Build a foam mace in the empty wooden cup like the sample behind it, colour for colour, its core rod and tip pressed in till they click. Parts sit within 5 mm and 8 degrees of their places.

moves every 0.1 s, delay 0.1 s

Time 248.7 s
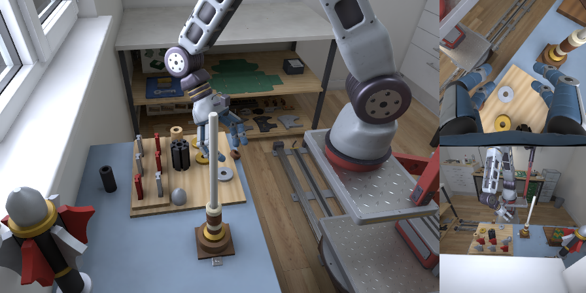C539 R506630413545582463436501424070t518457647i518543647m482543647r482458647e536506429

R514516542507467510500
R514516542505468510500
R515518543504468511500
R514521542503468511500
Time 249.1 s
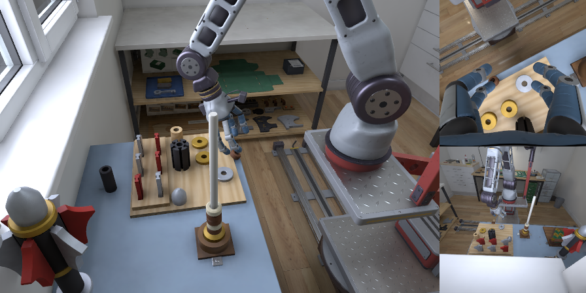C539 R512637432543590491476501403070t518457647i518543647m482543647r482458647e539504430

R512524536502472510500
R509525528501478508500
R506521517500487505500
R503515507500494502500
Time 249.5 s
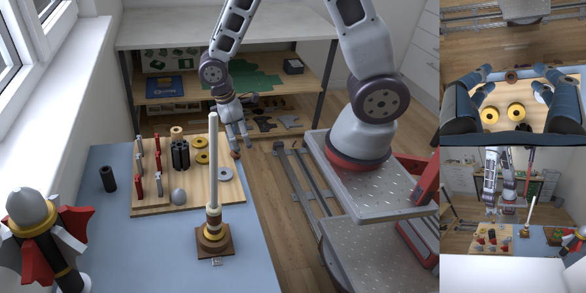C539 R516647446531595506511502401070t518457647i518543647m482543647r482458647e540504433

R501508502
hold
R500500500
hold
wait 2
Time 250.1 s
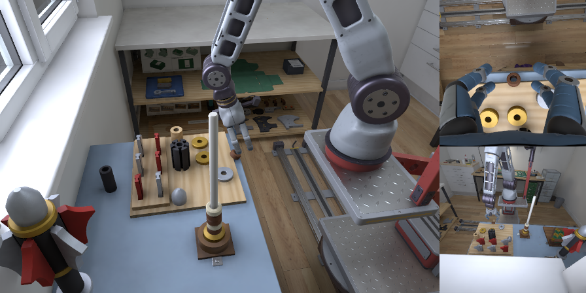C539 R517650447530595507514502401070t518457647i518543647m482543647r482458647e537505435

hold
R499508500499499499500t500504500i500497500m500496500r500503500
R499516500498499498500t500507500i500493500m500493500r500507500
R499523500498499498500t500510500i500490500m500490500r500510500
R499523500498500499500t500511500i500489500m500489500r500511500
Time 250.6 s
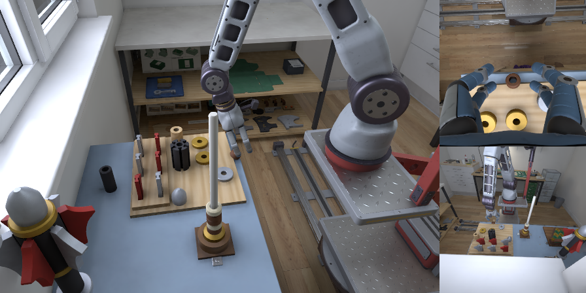C539 R516654447532595505515500401061t518462647i518539647m482538647r482462647e534508435

R499520500t500511500i500489500m500488500r500512500
R500514500t500501500i500498500m500498500r500502500
R501508500t500504499i500493499m500494499r500507499
Rt500502500i500498500m500499500r500502500
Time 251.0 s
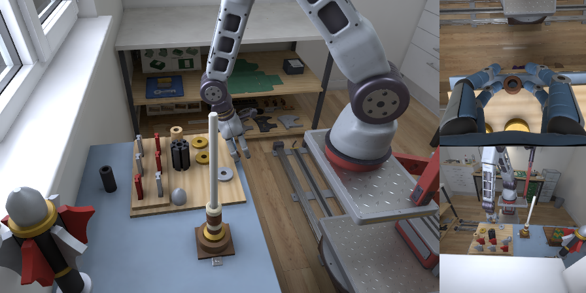C539 R516661447533594504515499401041t518472647i518529647m482528647r482472647e527514438

Rt500505500i500495500m500495500r500504500
Rt500503499i500495499m500495499r500505499
Rt500501500i500498500m500499500r500502500
R500499500t500501500i500498500m500498500r500503500
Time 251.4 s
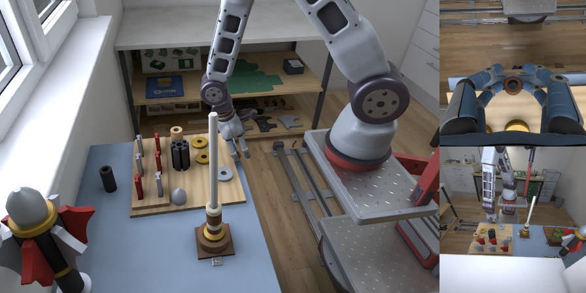C539 R516662447533594504515499401032t518476646i518524646m482525646r482476647e527514438

R500497500t500503500i500496499m500495499r500505499
R500492500
R499483500t500499500i500501500m500499500r500500499
R499476500
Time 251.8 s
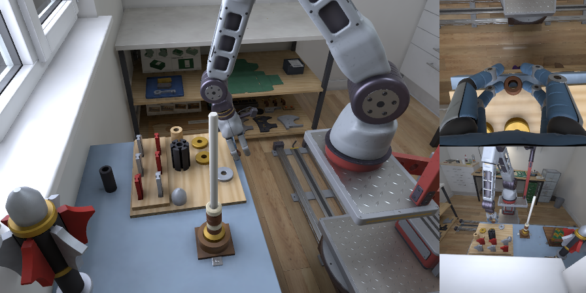C539 R516660447533594504515499401026t518478646i518521646m482524646r482476647e528513437

R500475500m500499500
R501481500m500498500r500501500
R500490500
hold
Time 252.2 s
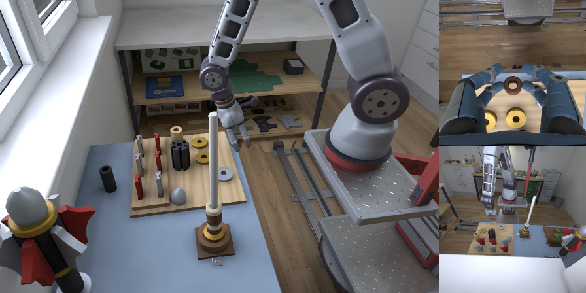C539 R516651447532594504515499401031t518476646i518523646m482524647r482475646e536507436

Rm500498500r500502500
hold
R500498500
R500493499r500502500
R499484497500502499500r500503500
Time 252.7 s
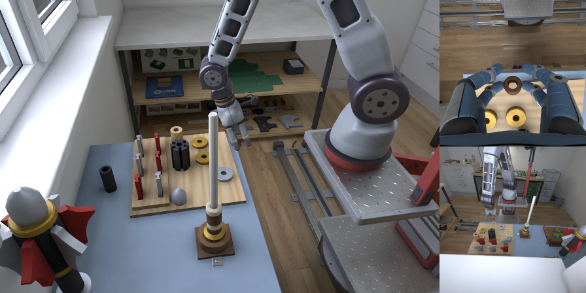C539 R516650447533594504515499401031t518476646i518523646m482524647r482475647e536506436

R497473492500506498500
R495463487500510497500
R494456480501516495500m500498499
R492454474500520494500
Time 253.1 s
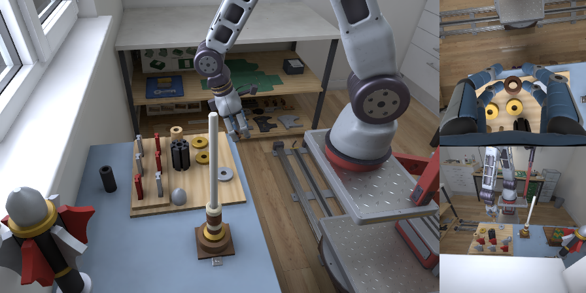C539 R515637443536593501504499400031t518476646i518523646m482524647r482476647e543501433

R490455470499523493500
R489456469498524492500
R489457468497525490500
R489457468496525490500
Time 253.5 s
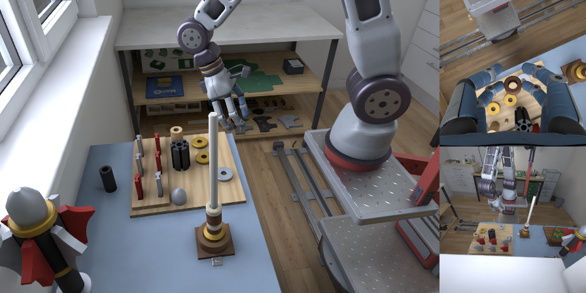C539 R511618430543589487471499404031t518476646i518523646m482524646r482476647e551497429

R488458467495525491500m500498500r500503499
R488458467495526491500
R488458467494526491500
R488458467492526492500m500497499r500502499
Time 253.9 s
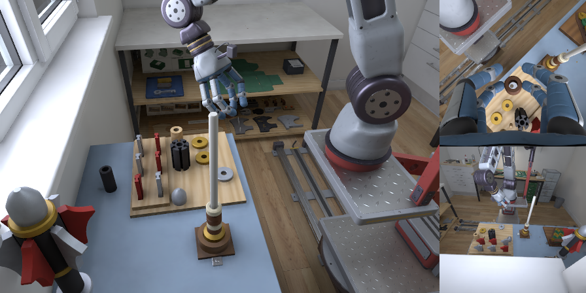C539 R506600416545582465439500421031t518476646i518523646m482524647r482477647e555495428

R488459467492527492500
R489459467491527493500
R489459467491526494500
R490460466491526496500
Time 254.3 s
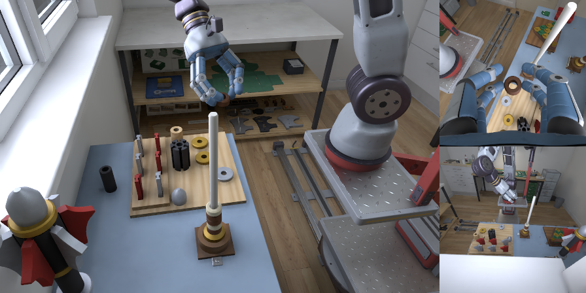C539 R501582401535572440414500450031t518476646i518523646m482523646r482476646e561493427

R490462463492526497500
R492465462492525498500
R494473462493520498500m500498500
R496482467495515499500
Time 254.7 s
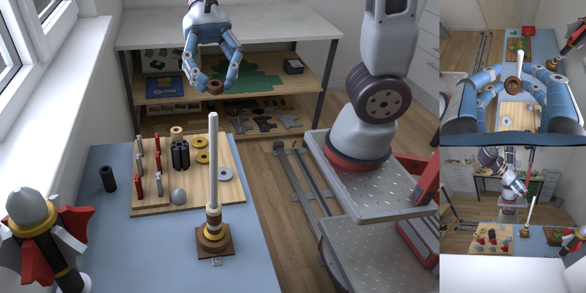C539 R497566385513564424401500483031t518476646i518523646m482523646r482476646e573489425

R498493476498508500500
R500498486
R500500493500501500500
hold
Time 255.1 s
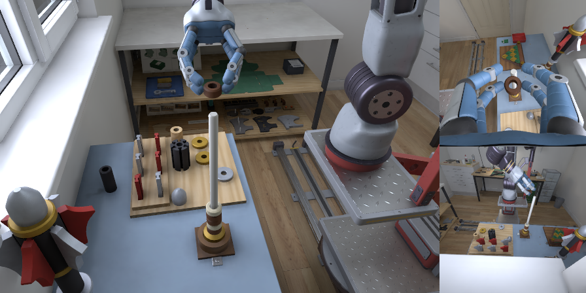C539 R496563376506562421400500493031t518476646i518523646m482523647r482477646e579488423

hold
R500501501
Rr500501500
hold
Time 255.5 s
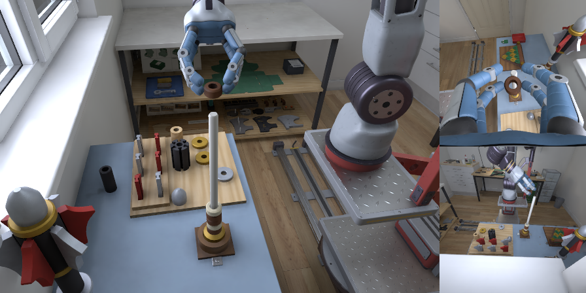C539 R496563376505562421400500494031t518476646i518523646m482523647r482477646e580488423

hold
R500500491m500499499
R500501482
R501502479
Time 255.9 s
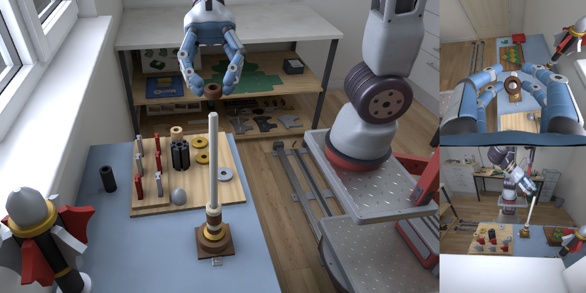C539 R496563373505562421400500494031t518476646i518523646m482523646r482476647e580488422

R501504481m500499500
R500506487
R500507493
R500507497
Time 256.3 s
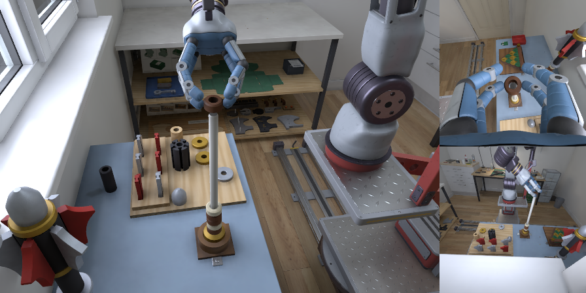C539 R496565367506562421400501493031t518476646i518523646m482524646r482476647e579488421

R500508499
R500511500m500499500
R500514500
R500524500
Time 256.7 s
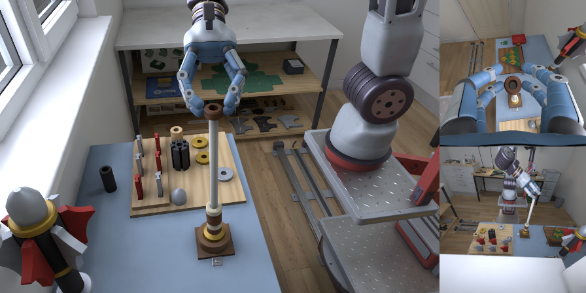C539 R496569366505561421400500493031t518476646i518523646m482524647r482476647e578489421

R500533500
R500542500
R500548500
R500552500
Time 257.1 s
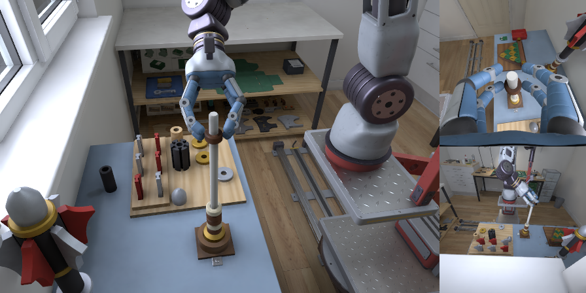C539 R496584366505561421400500493031t518476646i518523646m482524647r482476647e571490420

R500552500
R500552500
R500551500
R500550500r500502500
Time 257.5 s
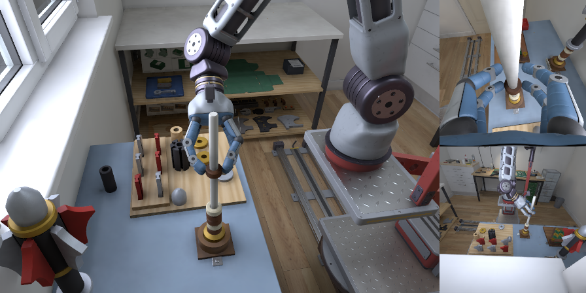C539 R496606366506561421400500493031t518476646i518523646m482524647r482476647e556495419

R500547500
R500538500
R500528500
R500518500
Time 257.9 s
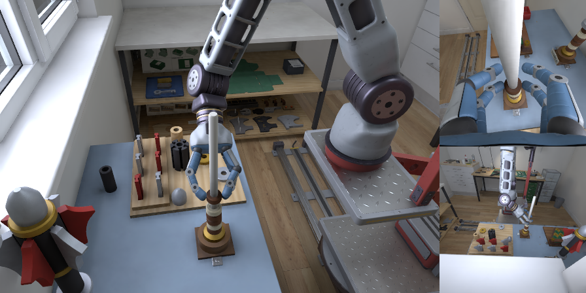C539 R496623366506561421400500493031t518476646i518523646m482524647r482476647e540503418

R500510500m500498500
R500504500
Rr500501499
hold
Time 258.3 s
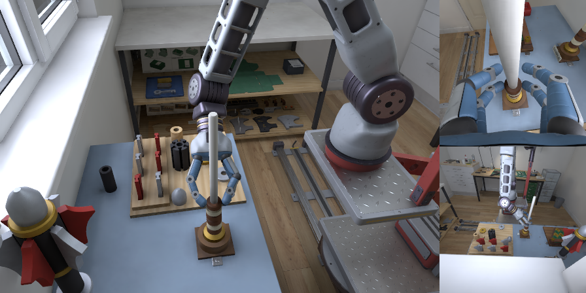C539 R496628366505561421400500493031t518476646i518523646m482524647r482476647e536505418

hold
R500500500t500496500i500504500m500503499r500497499
R500500501t500493500i500508500m500507499r500493499
R500497505t500490500i500510500m500512500r500488500
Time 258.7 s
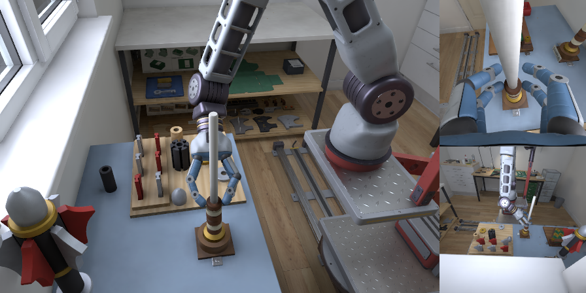C539 R496628366505561421400500493036t518474646i518525646m482525646r482475646e536505418

R499493510t500490500i500511500m500513500r500488500
R498485519t500489500i500512500m500512500r500488501
R498480529t500489500i500512500m500511500r500489500
R500485538t500489500i500512500m500511500r500489500
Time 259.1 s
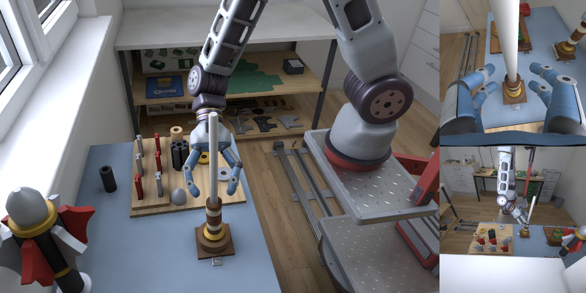C539 R495623372505561421400500493062t518461646i518539646m482539646r482461646e538504421

R503496544500499500500t500489500i500512500m500512500r500489500
R506509547500498500500t500491500i500510500m500510500r500490500
R507519549500497500500t500494500
R508525549500496500500
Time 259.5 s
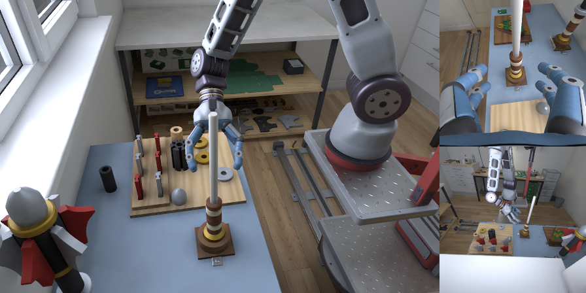C539 R497623390506561421400500492088t518448646i518552647m482552647r482448646e541503430

R508526548
R508528547501497500500
R508529545501497500500
R507530538501497500500
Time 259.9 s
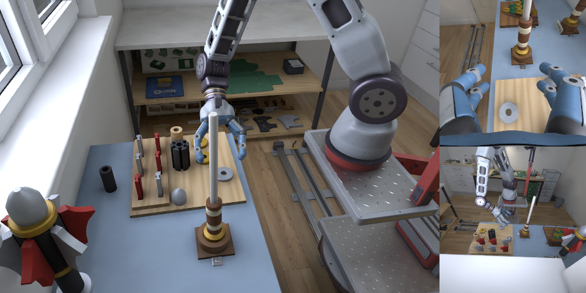C539 R501635411510561422401500487092t518446646i518554647m482554647r482446646e534510444

R506529529
R504524517
R502517507500499500500
R500509501
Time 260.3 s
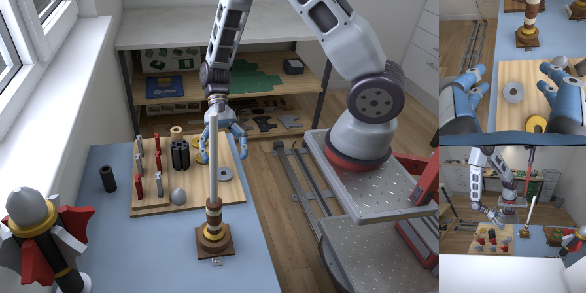C539 R503645421511561422401500485092t518446646i518554647m482554647r482446646e528519455

hold
hold
hold
hold
hold
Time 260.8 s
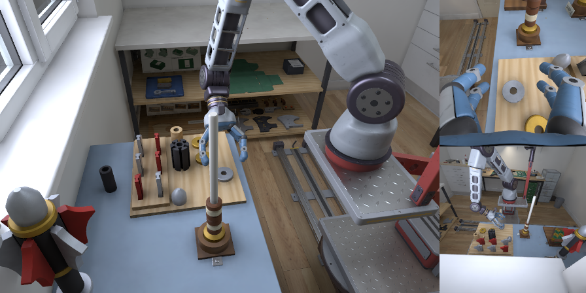C539 R503647422512561422401500485092t518446646i518554647m482554647r482446646e526520456

hold
R500508501t500506500i500496500m500496500r500504500
R500516502t500510500i500493500m500493500r500508500
R499522502t500512500i500490500m500490500r500511500
R499523501i500489500m500489500r500511500
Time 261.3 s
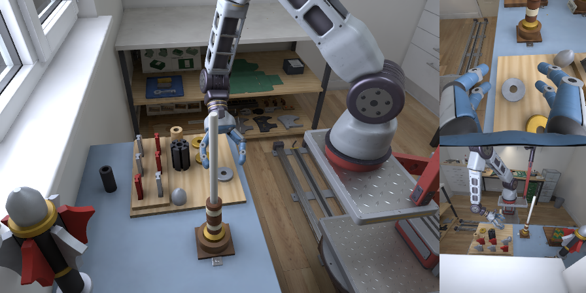C539 R503651422512561422401500485080t518453647i518549647m482549647r482452646e524523457

R500520500t500505500i500489500m500489500r500511500
R501514500t500503500i500495500m500495500r500505500
R500507500t500503500i500495500m500495500r500505500
R500503500t500504500i500496500m500496500
